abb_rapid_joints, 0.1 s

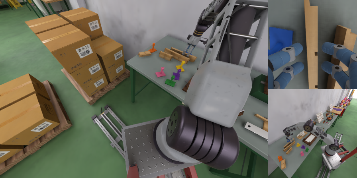R joints 36 53 68 0 59 -164, 865 -413 53, 0 0 -100, -62 78 0, 30, tips 18 -23 147, 18 23 147, -18 23 147, -18 -23 147. Torso joints 381. Base. Camera 292 175 519, 54 -12 -83, -21 -98 0
MoveAbsJ [35.9,53.0,68.0,0.2,58.9,-164.4], vmax, fine, tool0;
g_MoveTo 30.4;
Set_thumb [18.4,-23.0,146.7];
Set_index [18.4,23.4,146.6];
Set_middle [-18.4,23.4,146.6];
Set_ring [-18.4,-23.4,146.6];
Set_torso [380.8];
Set_base [0.0,0.0,0.0];

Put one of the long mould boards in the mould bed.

MoveAbsJ [35.9,53.7,68.4,0.2,57.9,-164.4], vmax, fine, tool0;
g_MoveTo 22.4;
Set_thumb [18.4,-18.0,146.7];
Set_index [18.4,18.4,146.6];
Set_middle [-18.4,18.4,146.6];
Set_ring [-18.4,-18.4,146.6];
Set_base [0.1,0.0,0.0];
